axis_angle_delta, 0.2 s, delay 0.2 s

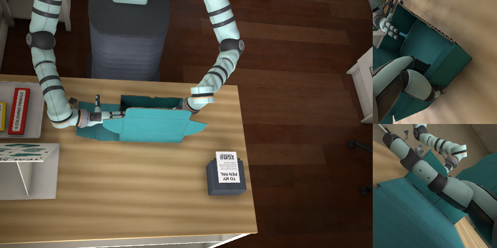R 514 -52 -1, 0 57 -82, 2 82 57, 81, tips 103 9 31, 29 117 85, 14 120 93. L 518 188 25, 15 28 -95, 2 96 29, 4, tips 14 -29 103, 20 -46 104, 4 -46 101. Base. Camera 1065 -65 1221, -40 21 -89, 7 98 19

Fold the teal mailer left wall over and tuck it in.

right position: -0.2 0.0 -0.7; rotation: -0.77 -0.56 0.30 0.8; thumb: 0.0 0.0 0.0; index: -1.2 0.7 -0.9; middle: -2.2 1.3 -1.4
left position: -0.1 0.0 -0.1; rotation: 0.95 0.32 0.01 1.5; gripper: 0.7; thumb: 0.0 0.1 0.0; index: 0.0 -0.2 0.0; middle: 0.0 -0.1 0.0
base: 0.0 0.0 0.0
